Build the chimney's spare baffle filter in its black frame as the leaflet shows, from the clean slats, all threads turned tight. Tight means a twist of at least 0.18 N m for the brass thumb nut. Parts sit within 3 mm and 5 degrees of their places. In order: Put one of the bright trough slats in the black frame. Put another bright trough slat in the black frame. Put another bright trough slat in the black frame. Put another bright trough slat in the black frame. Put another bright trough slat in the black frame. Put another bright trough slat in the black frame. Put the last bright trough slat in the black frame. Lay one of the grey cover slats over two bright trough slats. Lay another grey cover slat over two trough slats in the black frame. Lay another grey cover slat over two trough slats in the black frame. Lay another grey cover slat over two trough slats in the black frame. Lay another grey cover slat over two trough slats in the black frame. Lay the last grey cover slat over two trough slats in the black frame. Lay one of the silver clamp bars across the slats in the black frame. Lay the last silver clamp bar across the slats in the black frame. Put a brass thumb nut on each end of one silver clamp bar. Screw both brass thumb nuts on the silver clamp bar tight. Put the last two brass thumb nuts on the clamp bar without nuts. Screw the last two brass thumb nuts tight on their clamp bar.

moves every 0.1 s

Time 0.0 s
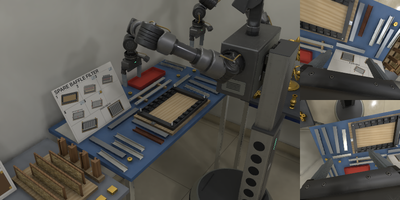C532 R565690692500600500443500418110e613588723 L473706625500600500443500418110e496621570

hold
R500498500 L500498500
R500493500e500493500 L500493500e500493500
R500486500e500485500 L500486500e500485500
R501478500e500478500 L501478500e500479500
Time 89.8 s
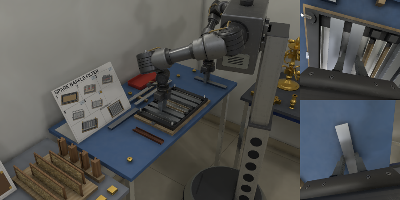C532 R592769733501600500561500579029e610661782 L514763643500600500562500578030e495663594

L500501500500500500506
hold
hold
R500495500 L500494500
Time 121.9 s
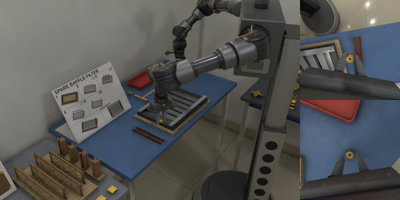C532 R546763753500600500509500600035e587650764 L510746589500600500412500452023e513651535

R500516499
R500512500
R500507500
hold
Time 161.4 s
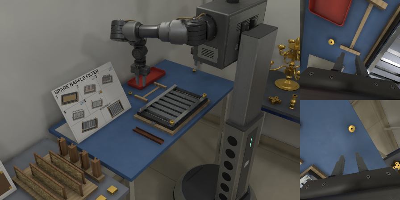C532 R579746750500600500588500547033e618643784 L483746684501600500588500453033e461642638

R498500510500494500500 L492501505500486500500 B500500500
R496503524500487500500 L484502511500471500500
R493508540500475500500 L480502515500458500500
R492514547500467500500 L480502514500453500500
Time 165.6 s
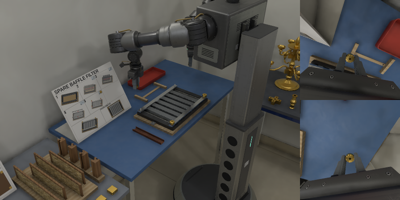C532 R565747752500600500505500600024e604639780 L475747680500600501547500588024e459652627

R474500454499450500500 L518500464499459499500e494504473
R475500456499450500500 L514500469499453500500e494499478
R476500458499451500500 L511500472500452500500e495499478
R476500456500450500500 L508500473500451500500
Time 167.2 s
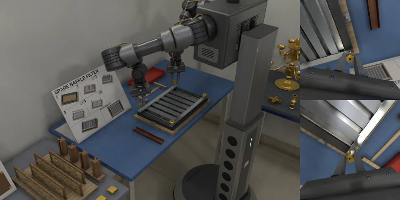C532 R536752701500600500401500485024e561647745 L483752635500600500407500463024e456655587

hold
L500500501
hold
hold
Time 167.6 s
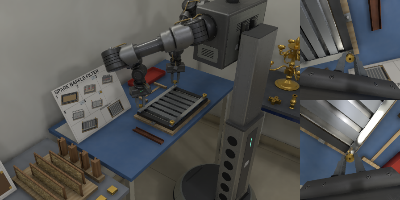C532 R536752702500600500401500485024e561647745 L483752635500600500408500461024e457656587

hold
R500501500 L500501500
R500503501 L501502500
R501504501 L501504500
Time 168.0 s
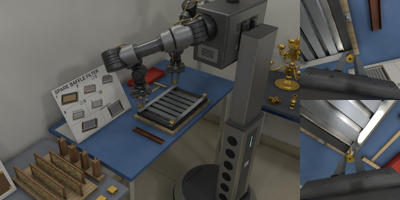C532 R536753702500600500401500485024e561647745 L483753635500600500408500461024e457656587

R501504500 L501504500
R501505499 L500505500
R500506499 L500506500
R500506500 L501506500
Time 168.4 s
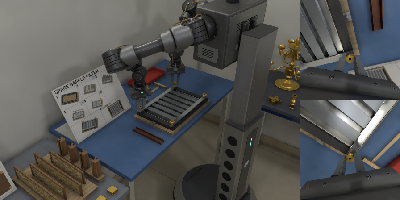C532 R536755702500600500401500485024e561649744 L483755635500600500408500461024e457657587

R500505500 L501505500
R501503500
hold
hold
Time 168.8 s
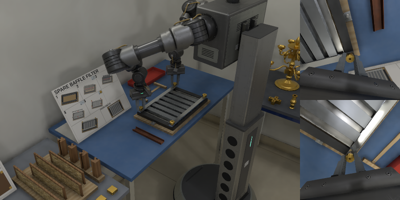C532 R536756702500600500401500485024e561650744 L483756635500600500408500461024e457658587

R501501500500523500500 L500501500499523500500
R501502500500547500500 L500501500499546500500
R501502500500562500500 L500501500500560500500
R501501500500564500500 L500501500500562500500e498496503
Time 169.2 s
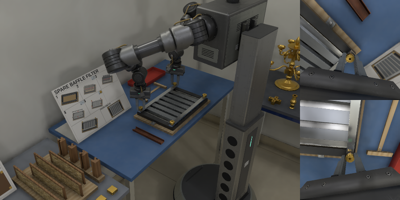C532 R536756702500600500411500545024e563654745 L483756635500600500402500520024e457657587

R501501500500564500500 L500501500500562500500
R501501500500563500500 L500501500500561500500
R501502500500563500500 L500501500500561500500
R500502500500564500500e505510500 L500501500500563500500e498495505
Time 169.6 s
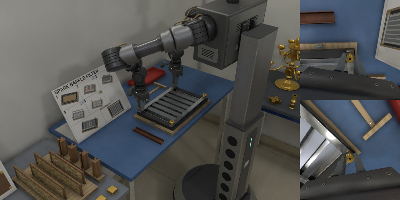C532 R536756702500600500476500597024e567661747 L483756635500600500449500586024e456656588

R501501500500563500500e502505499 L500501500500562500500
R501501500500563500500e500501499 L500501500500562500500
R501501500500563500500e501502500 L500501500500561500500
R501502500500564500500e499499499 L500501500500562500500
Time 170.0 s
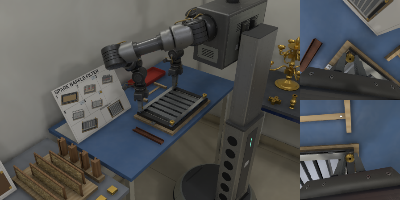C532 R536756702500600500557500582024e568662747 L483756635500600500531500595024e456654590

R501502500500564500500e501502500 L500501500500561500500
R501502500500563500500e500500500 L500501500500561500500
R501501500500563500500e501503500 L500501500500561500500
R501501500500563500500e499499500 L500501500500561500500
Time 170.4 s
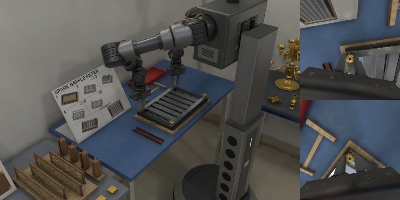C532 R536756702500600500600500509024e567662747 L483756635500600500591500540024e455652592

R501501500499563500500e501502501 L500501500500561500500
R501501500499563500500e500500500 L500501500500561500500
R501501500500563500500e500499500 L500501500500560500500
R501502500500563500500e500500499 L500501500500561500500
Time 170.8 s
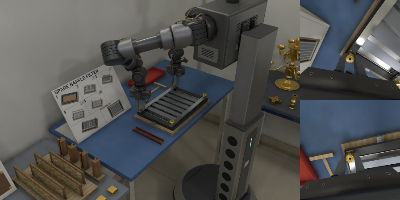C532 R536756702500600500579500439024e567662747 L483756635500600500595500469024e454650593

R501502500500563500500e501502500 L500501500500561500500
R501502500500564500500e501503500 L500501500500561500500
R501502500500563500500 L500501500500561500500
R501502500500559500510 L500501500500557500510
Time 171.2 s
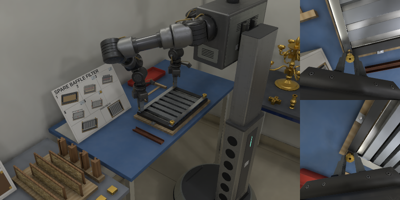C532 R536756702500600500495500400024e568663747 L483756635500600500531500405024e454649595

R501502500500539500505 L500501500500538500505
R501502500500517500500 L500501500500516500500
hold
hold
R500499500
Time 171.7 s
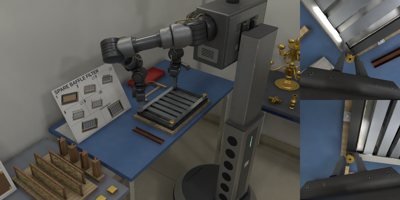C532 R536757702500600500470500404029e569666747 L483757635500600500508500400029e454648596

hold
hold
hold
R500500500500477500500e496491500 L500500500500477500500
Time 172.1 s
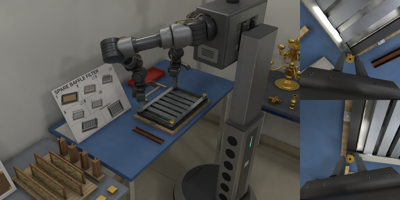C532 R536757702500600500472500404029e569666747 L483757635500600500510500400029e454648596

R500499500500453500500 L500499500500453500500
R500499500500439500500 L500499500500439500500
R500499499500439500500e491483499 L500500500500439500500e501503497
R500500500500438500500 L501500500500438500500
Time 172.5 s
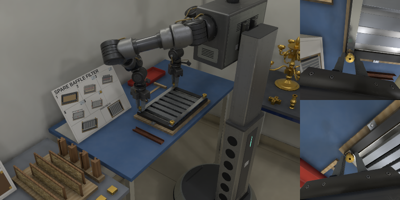C532 R536756702500600500550500414029e566660746 L483756635500600500579500438029e454650594

R501500500500439500500 L500499501500439500500
R501500500500439500500e491483496 L500500500500439500500
R500499500500438500500 L500500499500438501500
R500499500500438500500 L501500499500438501500e501504498
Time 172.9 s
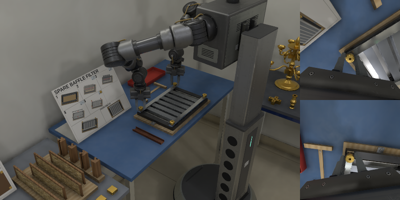C532 R536756702500600500598500480029e563653745 L483756635500600500598500518029e455652592

R500500499500439500500 L500500500500439500500
R500500500500438500500e496492497 L500500500500438500500
R500500501500438500500e500499500 L500500500500438500500
R500500501500438500500e501501501 L501500501500438500500
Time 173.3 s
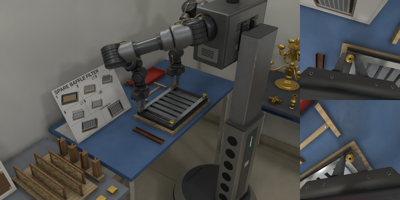C532 R536756702500600500580500560029e561650744 L483756635500600500552500585029e455653591

R500500500500438500500e501502501 L501500500500438500500
R500500500500439500500e500501500 L500500500500439500500
R500500500500439500500e500500500 L500500500500438500500
R500500500500438500500e501500501 L500500500500438500500
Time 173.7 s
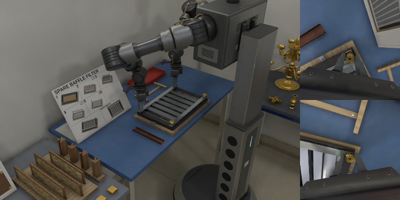C532 R536756702500600500508500600029e561650744 L483756635500600500470500595029e456655589

R500500500500438500500e499498499 L500500500500438500500
R501500500500439500500e500500500 L500500500500439500500
R501499500500439500500e499499499 L500500500500439500500
R500499500500439500500e500500500 L500500500500439500500
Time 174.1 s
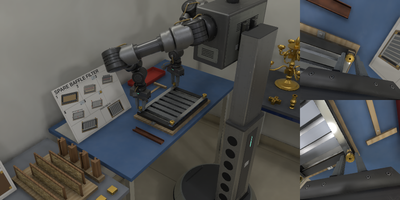C532 R536756702500600500431500572029e561650744 L483756635500600500409500541029e457657588

R500500500500438500500e501501501 L500500500500438500500
R500500500500439500500e500500500 L500500500500439500500
R500500500500439500500e501501501 L501500500500439500500
R500500500500438500500 L501499500500439500500
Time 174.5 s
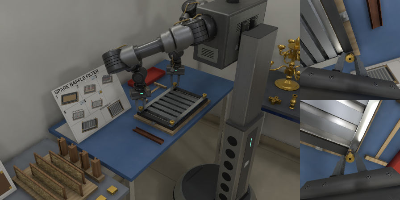C532 R536756702500600500400500496029e561650744 L483756635500600500409500459029e457658587

R501500500500442500470 L501499500500442500471
R500500500500462500500 L500500500500462500500
L500501500500484500500
hold
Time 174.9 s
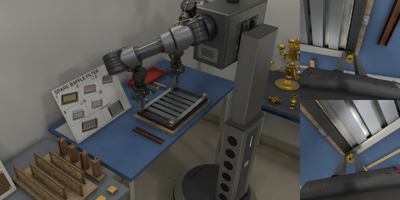C532 R536756702500600500412500453023e559647742 L483756635500600500435500424025e458659587

R500500500500500500500
hold
hold
R500500500500523500500 L500500500500523500500e498496502
R500500500500547500500 L500500500500547500500
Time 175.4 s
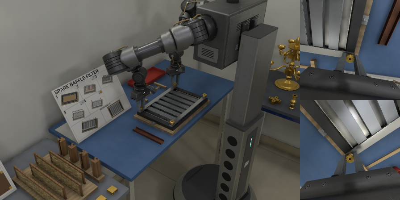C532 R536756702500600500408500461023e559647742 L483756635500600500429500430025e458659587

R500500500499561500500 L500500500500561500500
R501500501499561500500 L500500500500562500500
R501500501500561500500 L500500500500561500500e498495504
R501500500500562500500 L500500500500562500500
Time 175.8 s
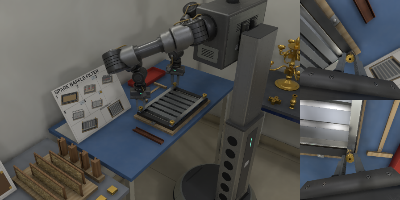C532 R536756702500600500405500532023e563654745 L483756635500600500400500496025e457658588

R501500500500561500500 L500500500500561500500
R501500500500561500500 L500500500500561500500
R501500500500561500500 L500500500500562500500e498494505
R501500500500561500500e504507501 L500500500500562500500
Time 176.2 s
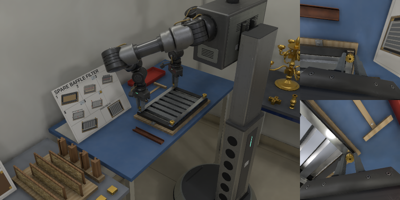C532 R536756702500600500471500596023e567661747 L483756635500600500439500579025e456656589

R501500500500561500500 L500500500500561500500
R501500500500561500500e500499500 L500500500500561500500
R501500500500561500500 L500500500500561500500
R501500500500560500500e499498500 L501500500500561500500
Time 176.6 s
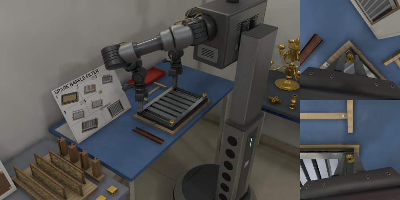C532 R536756702500600500552500585023e568662747 L483756635500600500518500598025e456654590

R501500500500561500500e500499501 L500500500500562500500
R501500500500561500500e497495500 L500500500500562500500
R501500500500561500500e500501500 L500500500500562501500
R501500500500561500500e499498500 L500500500500562501500
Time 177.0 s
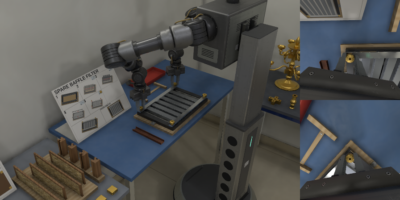C532 R536756702500600500598500519023e567662747 L483756635500600500585500552025e455653591

R501500500500562500500 L500500500500562500500
R501500500500562500500e499499499 L500500500500562500500
R500500500500562500500e500500500 L500500500500562500500
R500500500500561500500e498498499 L500500500500561500500
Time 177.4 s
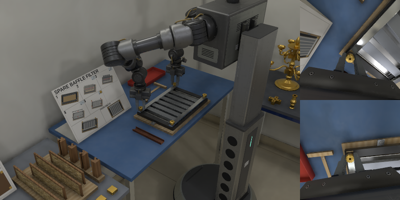C532 R536757702500600500579500439023e567662747 L483757635500600500595500470025e455651593

R500500500500561500500e500500500 L500500500500562500500
R500500500500561500500e499499499 L500500500500562500500
R500500500500561500500 L500500500500561500500
R500500500500558500510 L500500500500557500510e498494506
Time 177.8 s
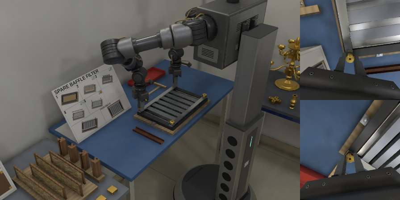C532 R536757702500600500507500400023e568663747 L483757635500600500541500409025e454649595

R500500500500538500506 L500500500500538500505
L500500500500517500500
hold
R501500500500500500500
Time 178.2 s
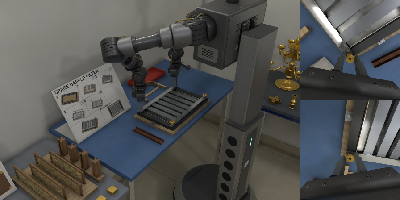C532 R536757702500600500474500403029e569666747 L483757635500600500507500400030e454648596

hold
R500500500
hold
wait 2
R500500500500476500500e496491500 L500500500500476500500
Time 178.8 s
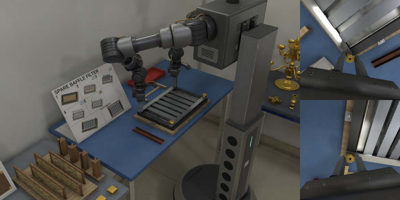C532 R536757702500600500475500403029e569666747 L483757635500600500510500400030e454648596

R500500500500453500500 L500500500500453500500
R500499500500440500500 L500500500500440500500
R501500499500439500500e491484498 L500500500500439500500
R500499500500438500500 L500499500500438501500
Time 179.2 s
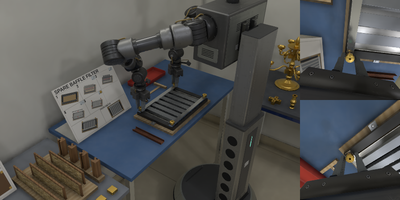C532 R536757702500600500553500415029e566660746 L483757635500600500578499438030e454650594

R501500500500438500500 L500499501500438501500e501504497
R500500500500438500500 L501500500500438500500
R500500500500438500500e490482494 L501500500500438500500e501503497
R500500500500439500500 L500500499500438500500
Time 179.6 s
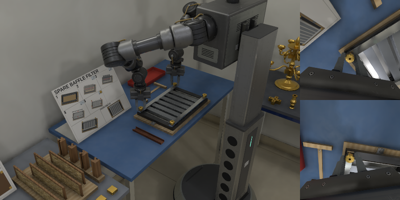C532 R536757702500600500599500483029e563653745 L483757635500600500598500517030e455652592

R500499500500439500500e494488496 L500499500500438500500
R500499500500438500500 L500500500500438500500
R501500500500438500500e500499500 L500500501500439500500
R501500500500438500500e502503502 L500500500500439500500
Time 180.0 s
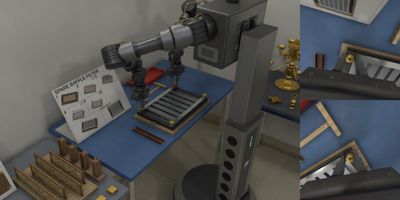C532 R536757702500600500578500563029e561649743 L483757635500600500552500586030e455654590

R501500500500439500500e502503502 L501500500500438500500e501503499
R500500500500439500500e501501501 L501500501500439501500
R500500500500439500500 L500500500500439500500
R500500500500439500500e500500500 L500500500500439500500
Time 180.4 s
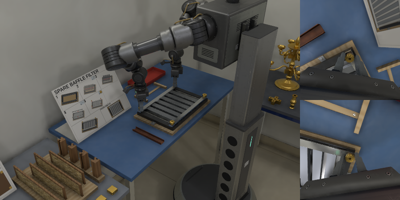C532 R536757702500600500504500600029e561650744 L483757635500600500470500595030e456655590

R500500500500438500500e500501500 L500500499500438500500
R500500500500439500500e501502501 L500500500500439500500
R500500501500439500500e500500500 L500499500500439500500
R500499500500439500500e500497501 L501500500500439500500
